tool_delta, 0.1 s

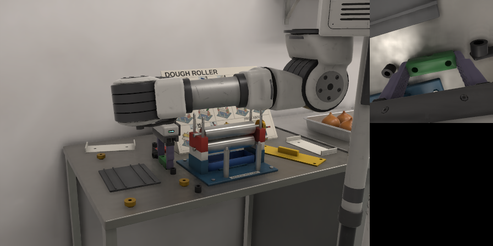R -59 383 1026, 0 100 0, -37 0 93, 72. Base. Camera 400, 0 25 97, 100 0 0

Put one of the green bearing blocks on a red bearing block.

R500500500500500500460
